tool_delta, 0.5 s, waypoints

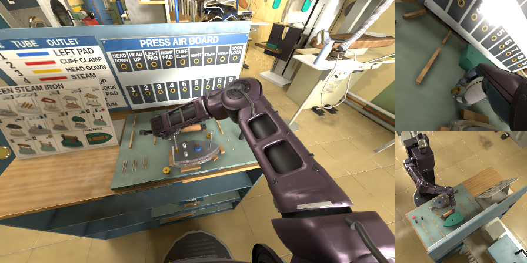R -126 480 405, 0 100 0, 7 0 100, 3, tips 13 27 104, 17 49 106, 6 36 60, -9 34 53, -17 33 48. Base. Head -6 47. Camera 518, 0 73 68, 100 0 0

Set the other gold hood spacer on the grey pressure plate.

R492497460500500498497t504517495i499481492m500500495r500500497l500500497 B500500500
